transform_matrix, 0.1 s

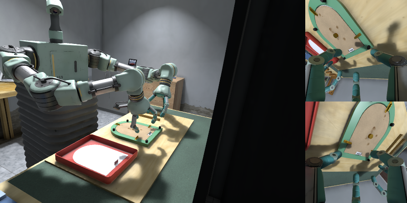R 567 58 111, -8 45 -89, -12 88 45, 79, tips 0 -48 146, 41 24 147, -41 24 147. L 561 203 114, 7 -45 -89, 3 89 -45, 80, tips 0 48 147, 42 -24 146, -42 -24 146. Base. Camera 984 -554 443, -50 82 -30, 84 54 8
right matrix: -0.990 -0.116 -0.077 0.567 -0.138 0.883 0.448 0.058 0.016 0.455 -0.891 0.111; gripper: 0.079; thumb: 0.000 -0.048 0.146; index: 0.041 0.024 0.147; middle: -0.041 0.024 0.147
left matrix: -0.997 0.031 0.072 0.561 -0.004 0.893 -0.451 0.203 -0.078 -0.450 -0.890 0.114; gripper: 0.080; thumb: 0.000 0.048 0.147; index: 0.042 -0.024 0.146; middle: -0.042 -0.024 0.146
base: 0.000 0.000 0.000

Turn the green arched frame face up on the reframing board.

right matrix: -0.987 -0.138 -0.076 0.589 -0.158 0.854 0.495 0.054 -0.003 0.501 -0.865 0.118; gripper: 0.080; thumb: 0.000 -0.047 0.147; index: 0.041 0.024 0.146
left matrix: -0.987 -0.138 0.079 0.565 -0.159 0.856 -0.493 0.204 0.000 -0.499 -0.867 0.120; thumb: 0.000 0.049 0.147; index: 0.041 -0.024 0.147; middle: -0.041 -0.024 0.147
